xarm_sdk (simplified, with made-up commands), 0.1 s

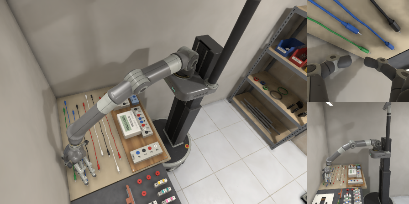R 843 228 915, 31 29 -91, -60 80 5, 24, tips 0 -25 158, 30 125 157, 0 23 160, -30 125 157. Base. Camera 661 668 1952, -34 -55 -76, -90 42 11
arm.set_servo_cartesian([842.9, 228.5, 914.8, 176.7, 24.8, -144.6])
arm.set_gripper_position(135)
arm.move_thumb(0.0, -24.8, 158.2)
arm.move_index(30.3, 124.8, 156.8)
arm.move_middle(0.0, 22.6, 159.8)
arm.move_ring(-30.3, 124.8, 156.8)
base.move(0.0, 0.0, 0.0)

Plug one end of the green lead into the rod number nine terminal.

arm.set_servo_cartesian([842.6, 228.1, 914.6, 176.8, 25.0, -144.6])
arm.move_thumb(0.0, -24.7, 158.3)
arm.move_index(30.3, 125.1, 156.5)
arm.move_middle(0.0, 22.4, 159.4)
arm.move_ring(-30.3, 125.1, 156.5)
